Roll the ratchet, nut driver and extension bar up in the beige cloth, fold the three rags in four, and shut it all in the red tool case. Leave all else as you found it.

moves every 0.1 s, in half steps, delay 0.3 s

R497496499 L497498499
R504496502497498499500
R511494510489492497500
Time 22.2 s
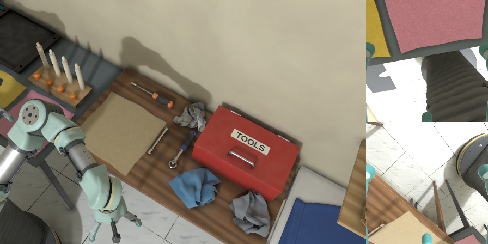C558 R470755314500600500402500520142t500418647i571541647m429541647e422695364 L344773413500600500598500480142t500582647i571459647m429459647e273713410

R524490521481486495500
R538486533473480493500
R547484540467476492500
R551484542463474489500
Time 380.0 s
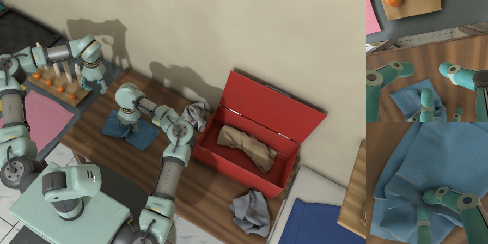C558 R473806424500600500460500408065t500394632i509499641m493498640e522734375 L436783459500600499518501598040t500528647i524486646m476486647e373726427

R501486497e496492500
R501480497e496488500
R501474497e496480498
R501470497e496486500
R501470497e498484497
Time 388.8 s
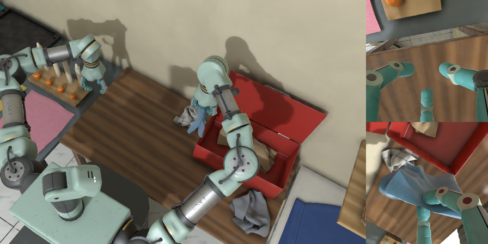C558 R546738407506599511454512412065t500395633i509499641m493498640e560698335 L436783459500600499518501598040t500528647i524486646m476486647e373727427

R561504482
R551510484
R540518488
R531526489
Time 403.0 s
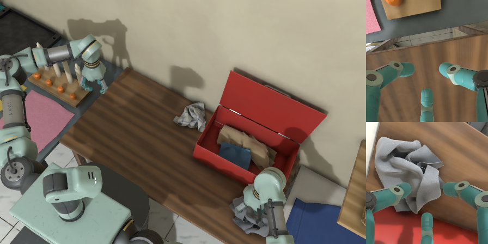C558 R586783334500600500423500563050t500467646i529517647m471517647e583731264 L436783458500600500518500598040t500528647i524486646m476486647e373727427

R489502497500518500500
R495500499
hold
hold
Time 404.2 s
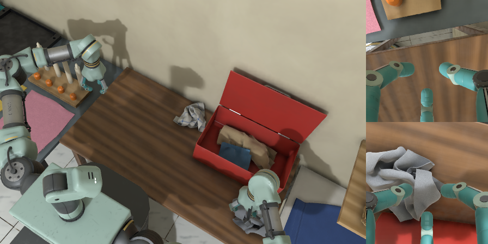C558 R584786334500600500430500572046t500469646i527515646m473516646e583732264 L436783458500600500518500598040t500528647i524486646m476486647e373727427

R515530505500468500500
R512528505502476499500
R506526503502484499500
R503526501
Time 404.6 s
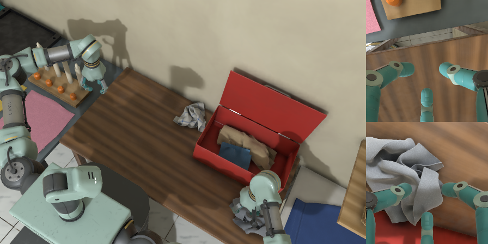C558 R587792336500600500418500557047t500468646i527516647m473516647e584734265 L436783458500600500518500598040t500528647i524486646m476486647e373727427

R499524498
R497522499
R497518499500500500500
R497512499
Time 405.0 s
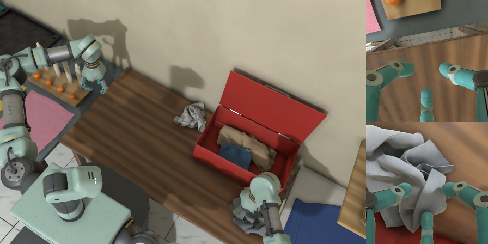C558 R588797336500600500414500551047t500468646i527516647m473516647e584735266 L436783458500600500518500598040t500528647i524486646m476486647e373727427

R499508498
hold
hold
hold
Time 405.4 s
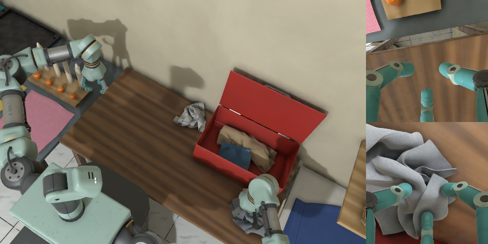C558 R588800336500600500414500551047t500468646i527516647m473516647e584736266 L436783458500600500518500598040t500528647i524486646m476486647e373727427

Rt500504500i496498500m504498500
Ri495498500m504497500
R497498499t500505500i495497500m504497500
Rt500505500i495497500m504497500
Ri495497500m504497500
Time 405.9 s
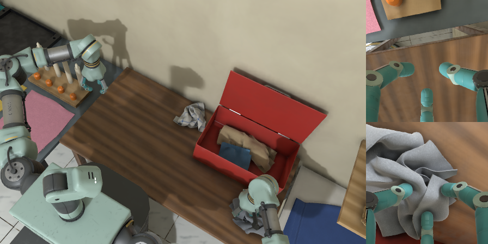C558 R588801336500600500414500551042t500471646i525514647m475515647e584736266 L436783458500600500518500598040t500528647i524486646m476486647e373727427

R497496499t500505500i495497500m505498500
Rt500504500i495497500m505498500
Rt500505500i495497500m505498500
Rt500505500i495497500m505497500
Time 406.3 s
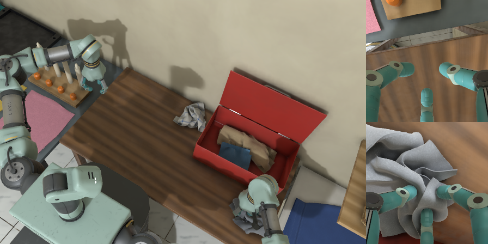C558 R588801336500600500414500551030t500476646i519511647m480511647e584736266 L436783458500600500518500598040t500528647i524486646m476486647e373727427

Rt500505500i495497500m505497500
Rt500505500i495497500m505497500
Rt500505500i495497499m505497499
Rt500505500i494497499m505497499
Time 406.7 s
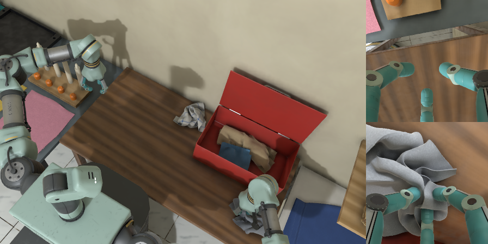C558 R588801336500600500414500551018t500483647i514508647m485509647e584736266 L436783458500600500518500598040t500528647i524486646m476486647e373727427

Rt500505500i495497500m505497500
Rt500505500i495497500
Rt500506500i494497500m505497500
Rt500507499i493496498m507496499
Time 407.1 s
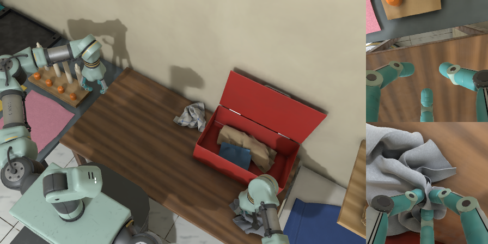C558 R588801336500600500414500551007t500488647i509505647m490506647e584736266 L436783458500600500518500598040t500528647i524486646m476486647e373727427

Rt500508499i496498498
Rt500505498i493496497m506496497
Rt500515492i481489488m517489489
Rt500523486i470482478m528483479
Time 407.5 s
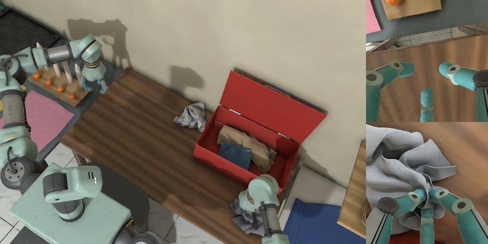C558 R588801336500600500414500551005t500490649i509505649m491506649e584736266 L436783458500600500518500598040t500528647i524486646m476486647e373727427

Rt500529480i463479468m534480470
Ri463479469
hold
Rt500529481
R497498499
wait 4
R497498499
hold
hold
hold
R497496499
hold
hold
R497498499
hold
hold
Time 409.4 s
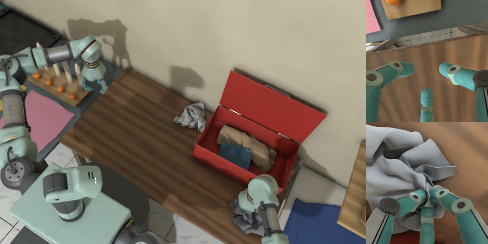C558 R588801336500600500414500551003t500491648i509504649m492505649e584736266 L436783458500600500518500598040t500528647i524486646m476486647e373727427

hold
R497494499
R496488500
R496480500
R494472501e501486509
R494466501e501484509
R492460502e501482509
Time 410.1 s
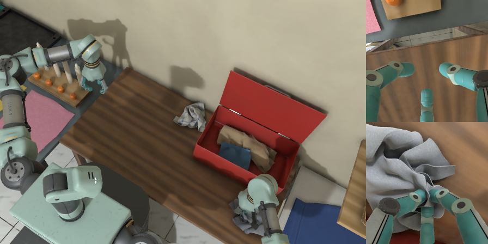C558 R588800337500600500414500551003t500491648i509504649m492505649e584736266 L436783458500600500518500598040t500528647i524486646m476486647e373727427

R492456502e501484509
R492456502e501486509
R492456502e501486509
R492458502e501486509
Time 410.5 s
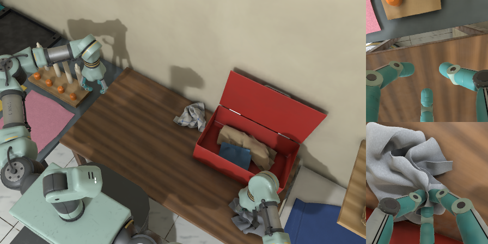C558 R587794337500600500414500551003t500491648i509504649m492505649e584733266 L436783458500600500518500598040t500528647i524486646m476486647e373727427

R492460502e500482507
R494464501
R496472500
R496480500
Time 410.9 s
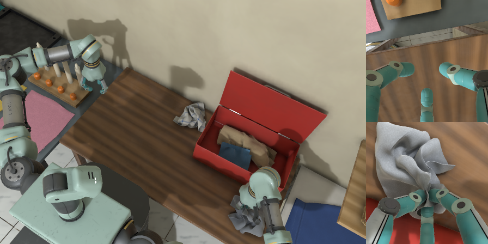C558 R586787338500600500414500551003t500491648i509504649m492505649e584731267 L436783458500600500518500598040t500528647i524486646m476486647e373727427

hold
hold
R499496498
hold
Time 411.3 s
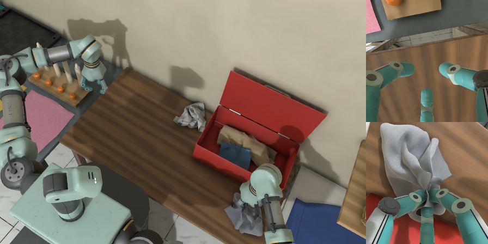C558 R585783338500600500414500551003t500491648i509504649m492505649e584729267 L436783458500600500518500598040t500528647i524486646m476486647e373727427

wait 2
R496492500500498500500
R492484502
R486472504502494499500
R481462507503494498500
R473448509503490498500
